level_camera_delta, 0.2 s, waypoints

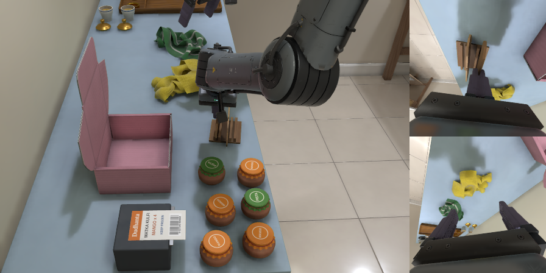R -19 470 1114, -32 91 25, -67 -3 -74, 94. L 43 661 916, 4 91 42, -99 -1 10, 3. Base. Camera 754, 1 63 77, 100 -1 0

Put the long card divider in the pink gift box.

R500500500 L485462489500499500497 B500500500
